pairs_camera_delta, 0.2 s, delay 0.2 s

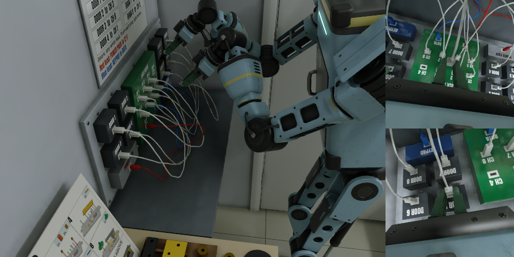R -87 -298 1338, -66 52 54, -18 59 -79, 15. L -19 -158 1187, -66 52 54, -18 59 -79, 15. Base. Camera 1630, -5 -81 -59

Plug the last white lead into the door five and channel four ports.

R: position x=-17 y=-1 z=+4 rotation rx=+0.0 ry=+0.0 rz=+0.1 grip=-15 | L: position x=+0 y=+0 z=+0 grip=-15
